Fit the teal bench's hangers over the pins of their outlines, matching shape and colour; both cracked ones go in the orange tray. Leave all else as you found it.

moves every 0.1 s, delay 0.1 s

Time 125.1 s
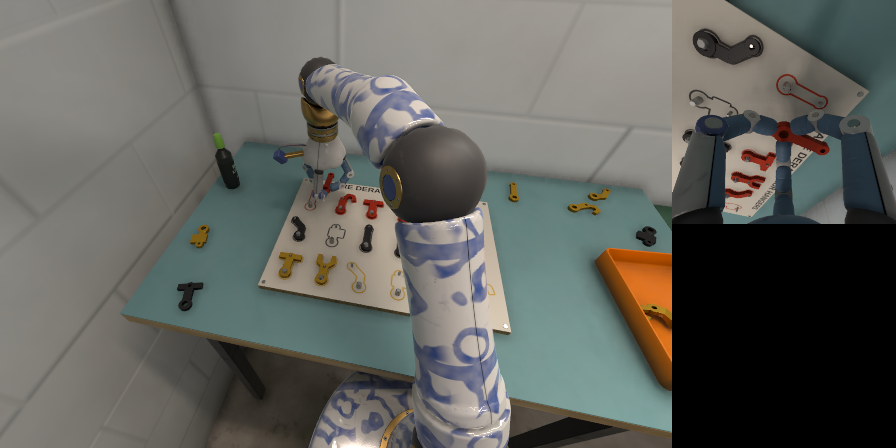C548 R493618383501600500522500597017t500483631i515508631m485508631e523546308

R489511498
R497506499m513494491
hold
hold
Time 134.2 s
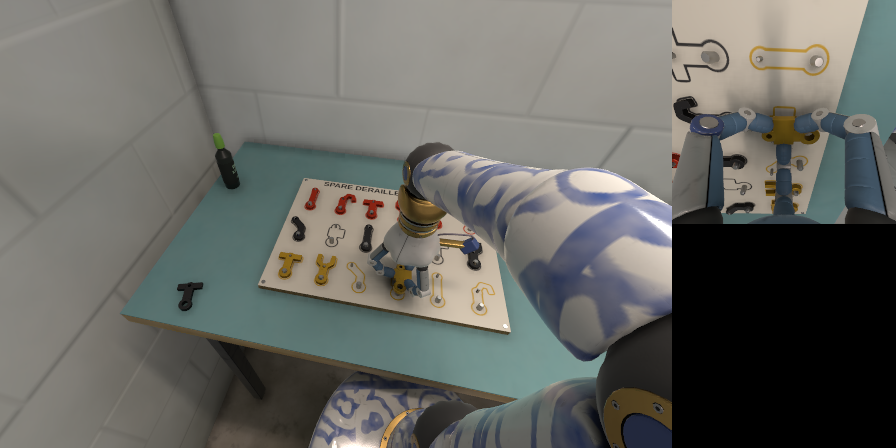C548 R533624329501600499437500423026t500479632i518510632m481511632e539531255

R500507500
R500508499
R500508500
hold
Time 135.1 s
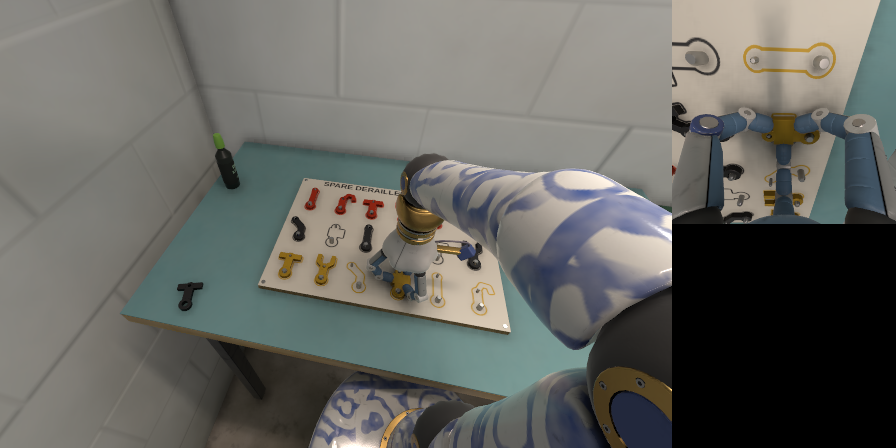C548 R533628329501600499437500423026t500479632i518510632m481511632e539531256

Rt500499500i501500500m500501500
Rt500499500i501501500m499501500
Rt500498500i502502500m499501500
R500498500t500497500i502502500m498501500
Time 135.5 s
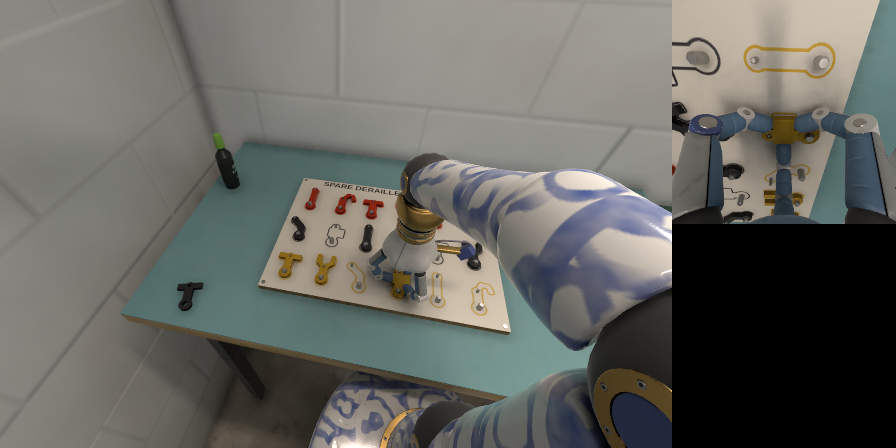C548 R533628329501600500437500423029t500478632i519510632m480511633e539531256

R500492500t500494500i506504500m495503500
R498486500500501500500i507504500
R490480500500504500500i504503500m497502500
R478477499500508500500
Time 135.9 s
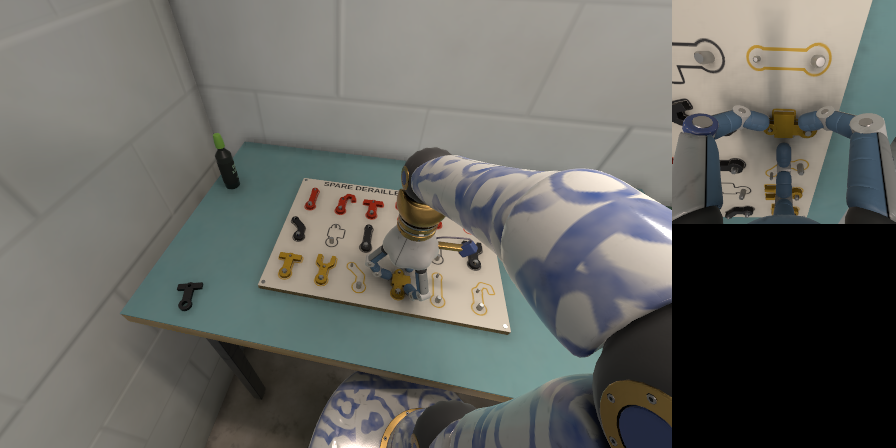C548 R532624329501600500436500423039t500473632i524513632m476514633e539531255

R460480499500515500500
R444487499500520501500
R436494499500523501500
R434498499500524501500
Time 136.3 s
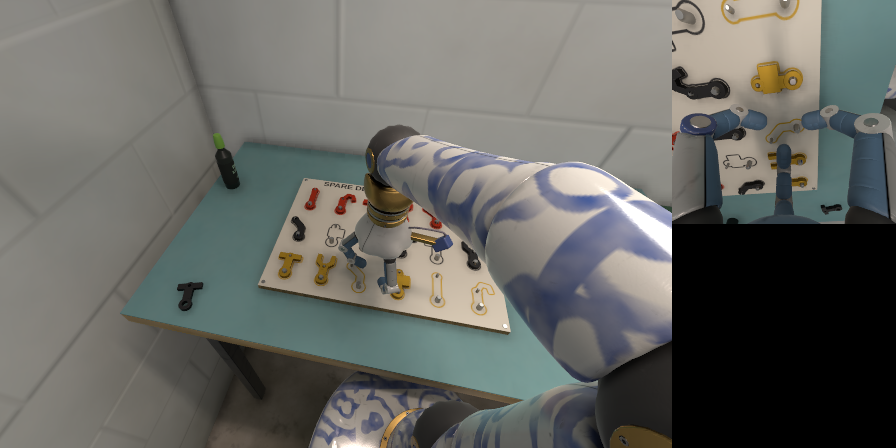C548 R517617329501600500422501437042t500471632i525515632m475514633e538531254

R433500499500525501500
R432501499500525501500
R431501498500525501500
R432501498500525502500
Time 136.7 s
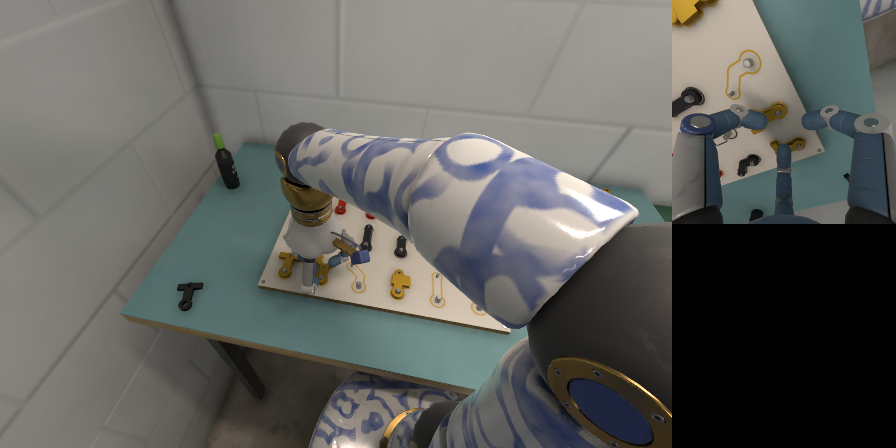C548 R490616328502600500405502468042t500471632i525515632m475514633e534531265

R432501499500525502500
R433501499500525501500
R432502499500525501500
R433503498500524501500
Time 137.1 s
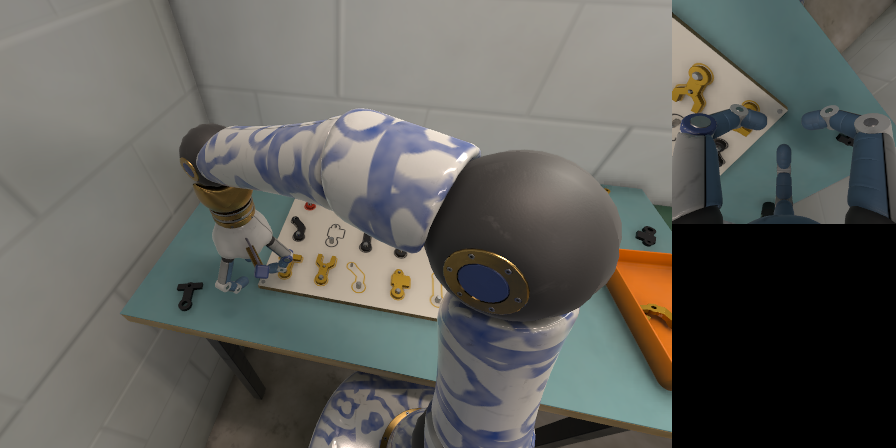C548 R462616328502600500400502503042t500471632i525515632m475514633e524534282

R437507499500523501500
R445512499501521501500
R462516500501514502500
R479517500501508502500
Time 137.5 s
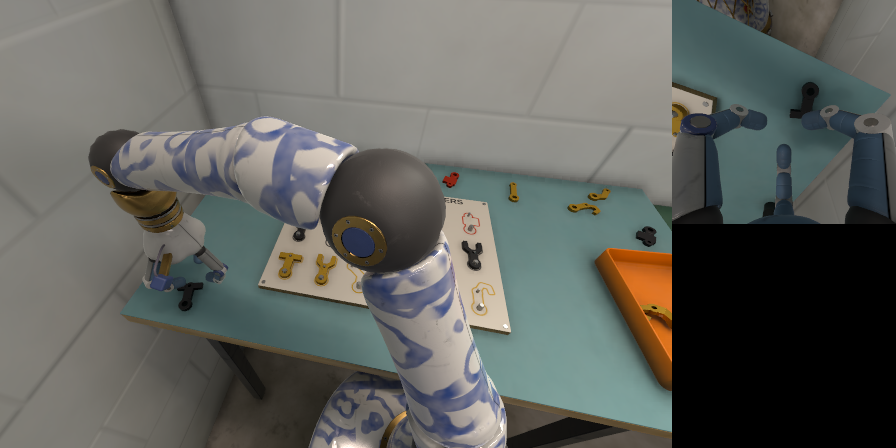C548 R436618327502600500407502536042t500471632i525515632m475514633e508543294

R492512501
R497506500
R500502500500500500500
hold
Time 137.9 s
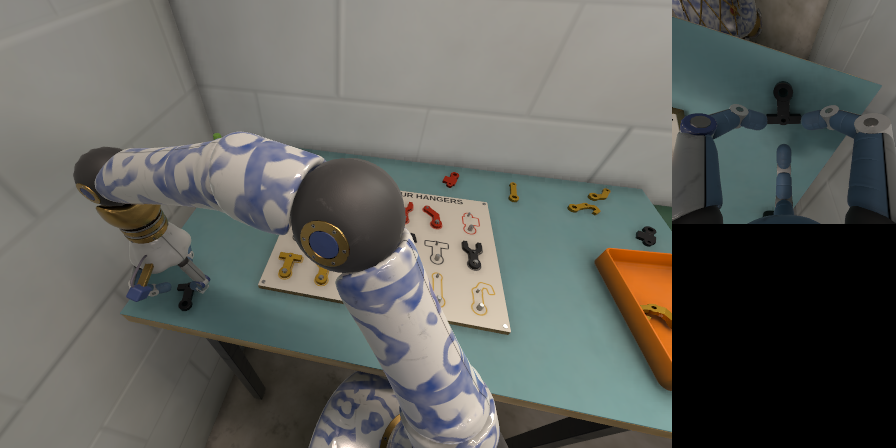C548 R430623327500600501409500542042t500471632i525515632m475514633e503546296

hold
hold
R501505501t500501500i499499500m501499500
R501510501t500504499i496497498m504498498
R500514501t500502500i499499500m502499500
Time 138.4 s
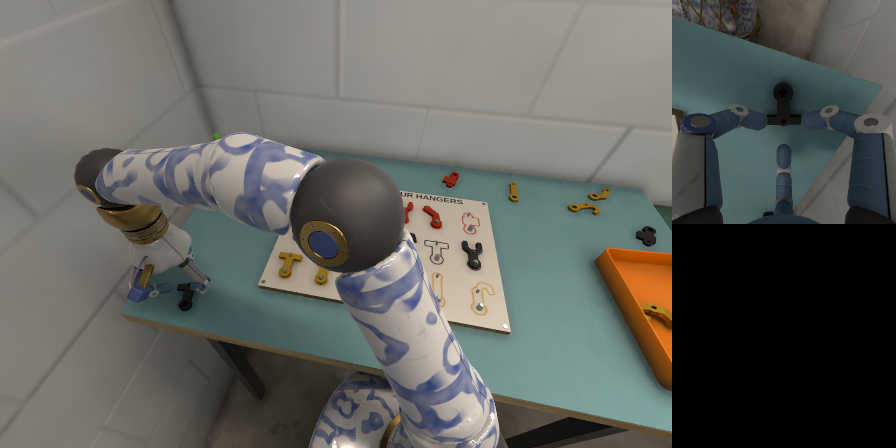C548 R430624327501600501409500542042t500471632i525515632m475514633e503546296

R500515500t500502500i498499499m503499499
R500512500t500504499i495497498m506497498
R501508500t500501500i499499500m501499500
R501504499t500503499i495497498m505497498
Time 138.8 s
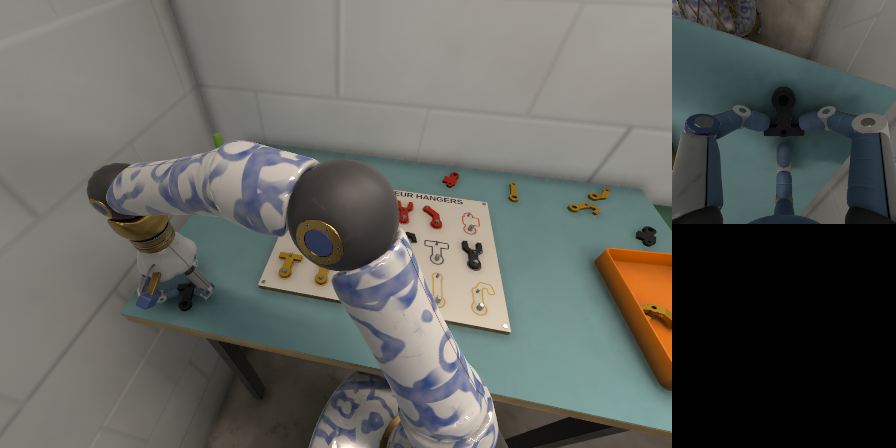C548 R430630328501600501409500542035t500475632i522513631m479513632e502547297

Rt500498501i502501502m497502502
hold
Rm496502502
Rt500502501i498499501m502499501
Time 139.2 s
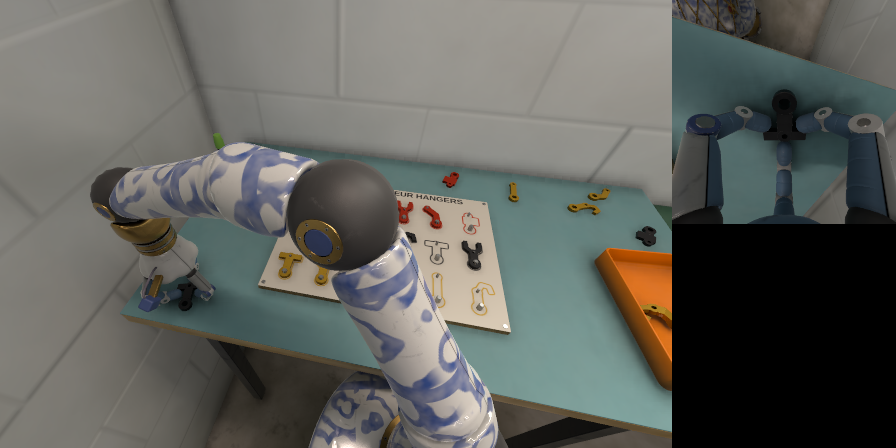C548 R431631327501600501409500542032t500475632i521512632m480512632e502547297

Rt500506500i496498500m504498500
hold
Ri496498500m504497500
Rt500503500i496498500m504497500
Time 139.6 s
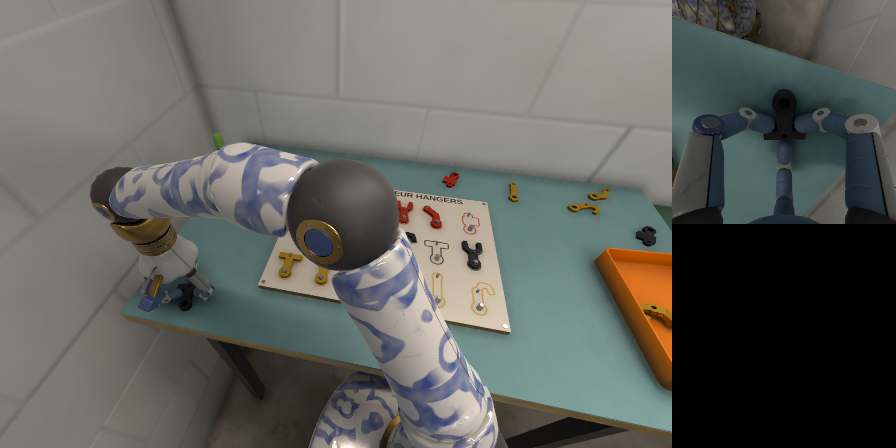C548 R431631327501600501409500542025t500480632i518511632m482511632e502547297

hold
Rt500503500i496498500m499500500
Rt500498500i496498500m499500500
Ri496497500
Rt500499500i499500500
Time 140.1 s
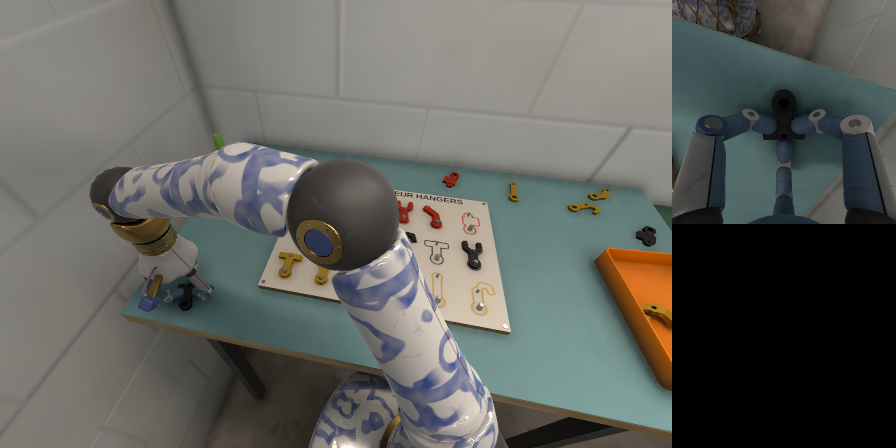C548 R430631327500600501409500542021t500482633i515509633m483510633e502547297

Rt500504498i497498497m505498497
Rt500508497i493496495m509495495
R500499501t500509496i490495493m511494493
R500491500t500508496
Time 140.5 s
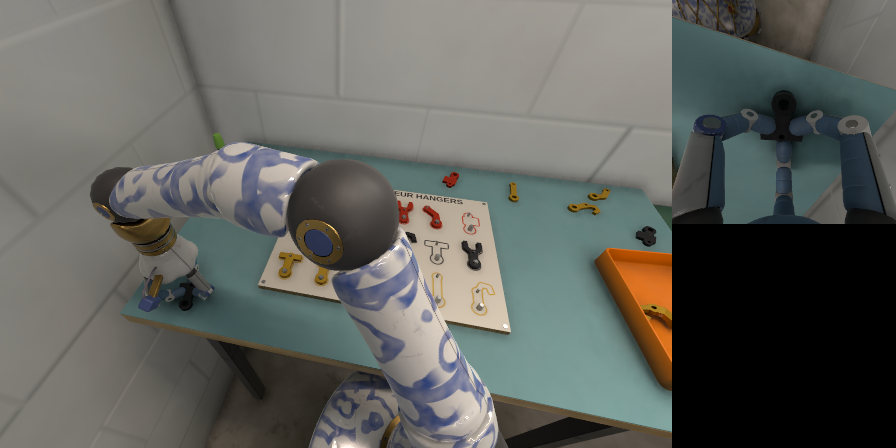C548 R431631327501600501409500542019t500482632i513508632m484509632e502547297

R502482501i491494493
R513472502
R527467506500501500500
R547472509500503500500
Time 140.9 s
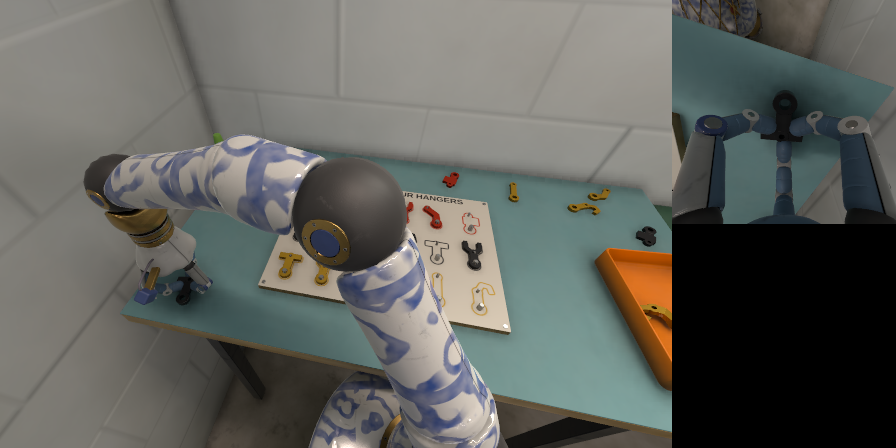C548 R433624328500600501409500542018t500482632i513508632m484509632e505545296

R561482512500504500500
R568491513499505500500
R570497514499505499500
R570500514500505499500
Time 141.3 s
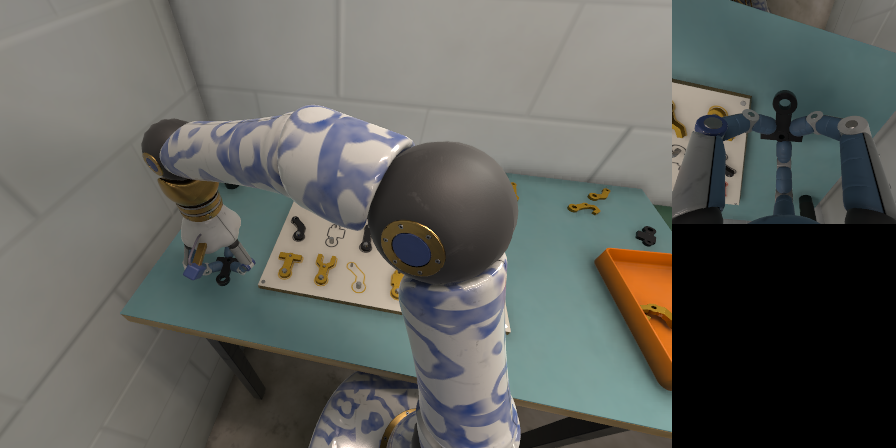C548 R455616332499600501412499547018t500482632i513508632m484509632e520536287

R571500514500505499500
R571500513500505499500
R571500514499505499500
R572500514500505499500
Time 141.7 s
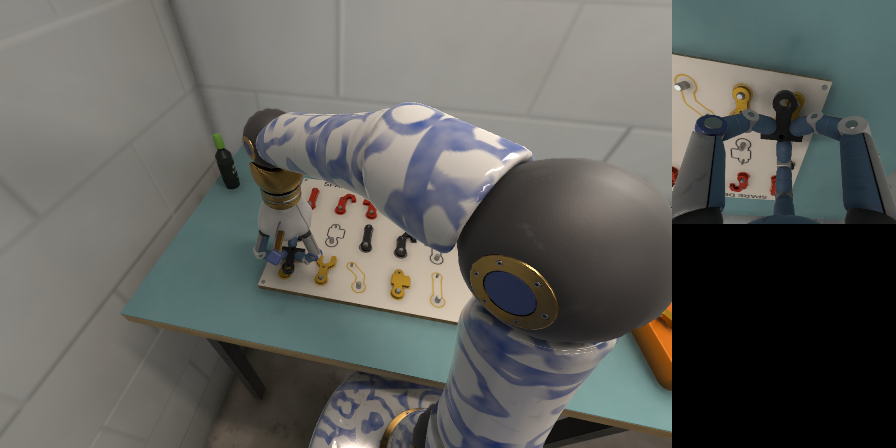C548 R484616338499600500415499553018t500482632i513508632m484509632e531532275

R571500514500504499500
R571500514500504499500
R572500514500505499500
R571501514500505498500
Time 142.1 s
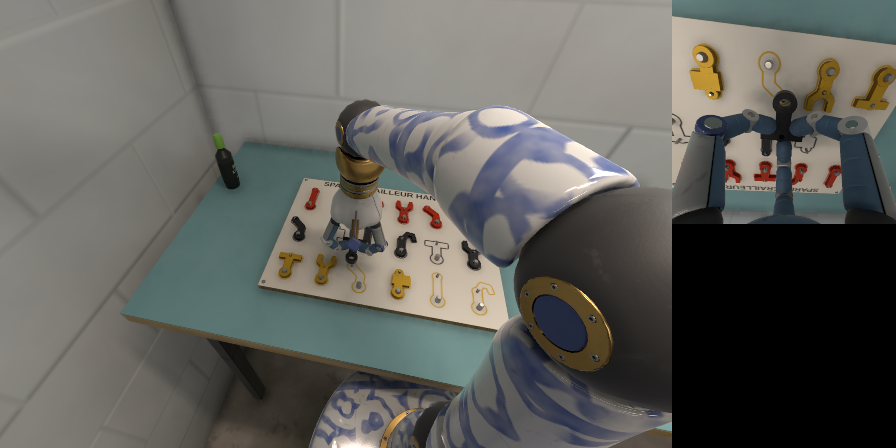C548 R513616343499600500419499559018t500482632i513508632m484509632e536531269

R570502514500505498500
R569505514500504499500t500508495i492493494
R561509512500504499500
R545512509
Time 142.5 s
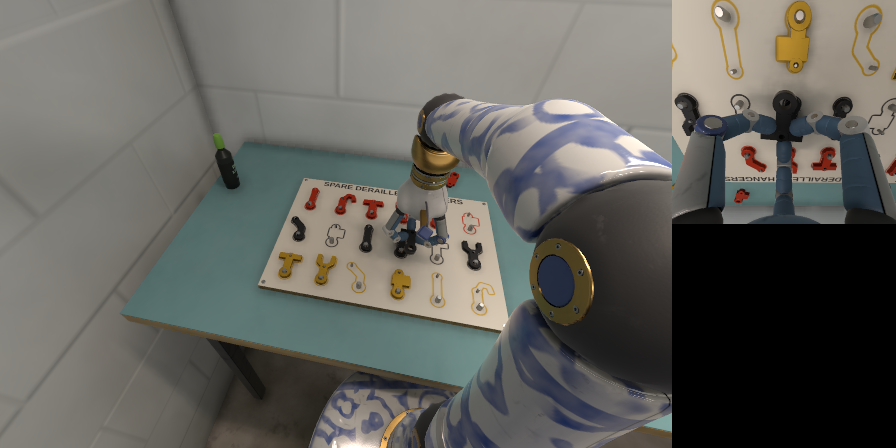C548 R542617348499600500423499564018t500482632i513508632m484509632e539531271

R527514505500502498500
R512511502
R504507501
hold
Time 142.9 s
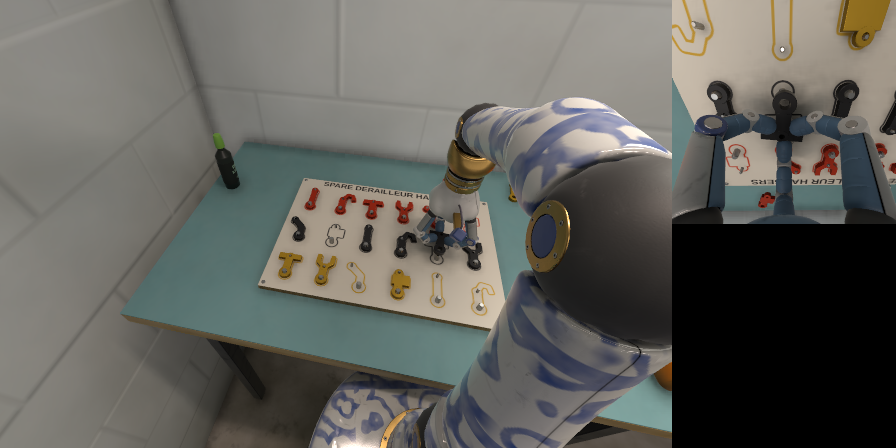C548 R555622351500600500425500566018t500482632i513508632m484509632e541532276

R500501500500500500500
hold
R500500500
hold
Rm509495495
R500500500500499500500
R499501500500496500500
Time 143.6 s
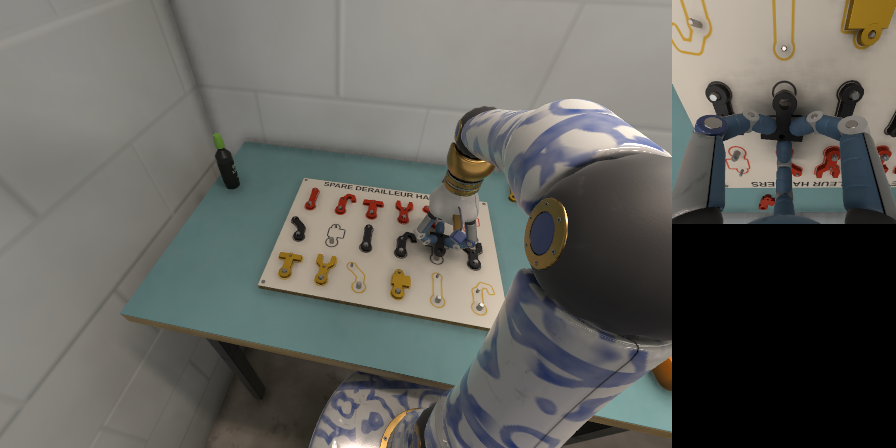C548 R555623351500600500425500566018t500482632i513508632m484509632e541532277

R498503500500493500500
R498504500500494500500
R499504500
R500506500500499500500
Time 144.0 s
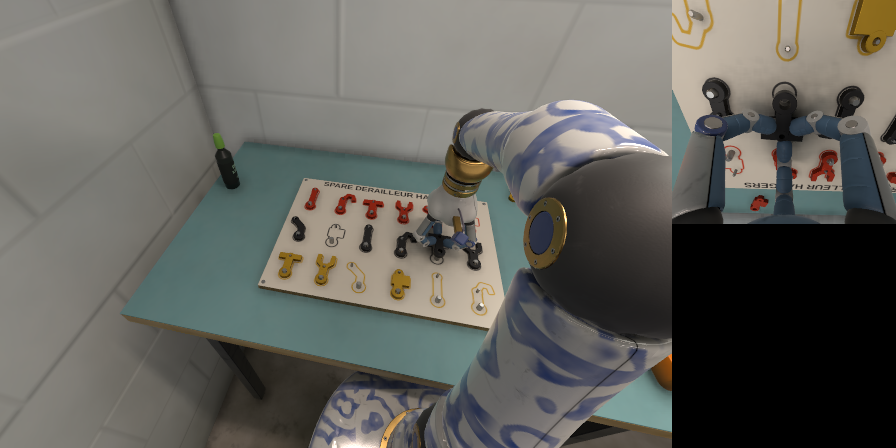C548 R555624351500600500421500561018t500482632i513508632m485509632e541532277

R500507500
R500508500
R500508500
hold
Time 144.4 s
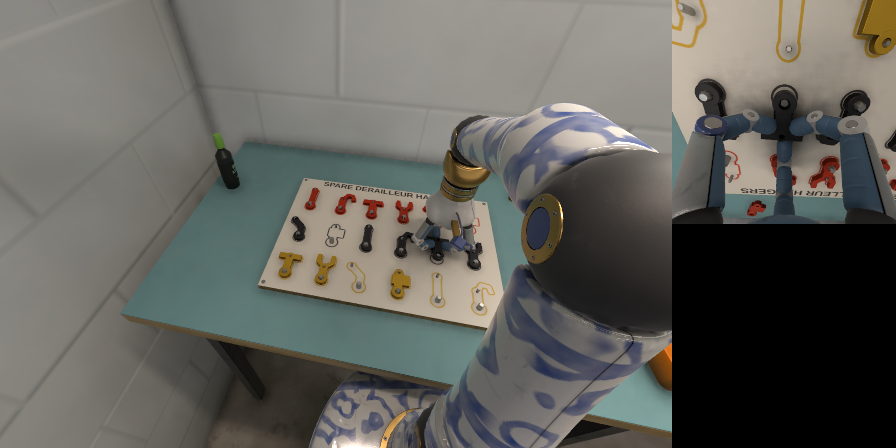C548 R554626351500600500420500560018t500482632i513508632m485509632e541532278

hold
hold
Rt500504497i496496497m505497497
R500499500t500499500i499500500m501500500
R500499499i501500500m499500500
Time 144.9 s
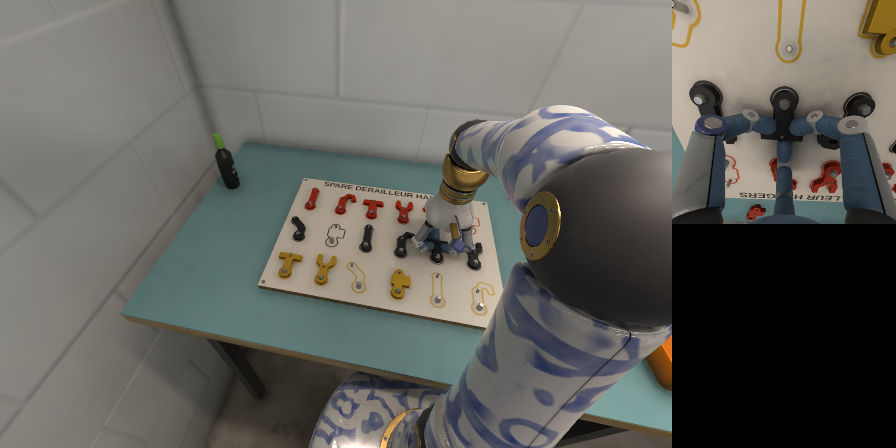C548 R554628351500600500420500560018t500482632i513508632m485509632e541532279

Rt500498500i502501500m498501500
Rt500498500i503502500m498501500
R500498499t500497500i503502500m498502500
R500493500t500491500i509505500m493504500
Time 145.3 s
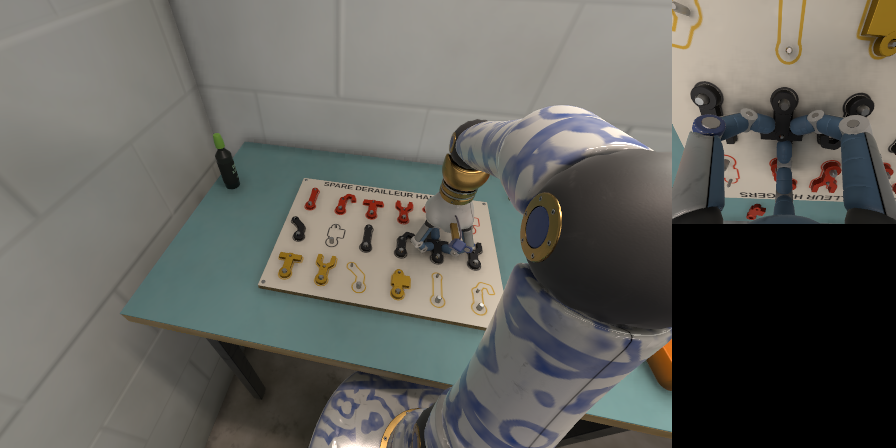C548 R554628351500600500420500560022t500480632i515509632m483510632e541532278

R501486503500499500500t500489500i511506500m490505500
R504480511500495500500m492504500
R508478520500491500500t500496500
R515482536500483500500
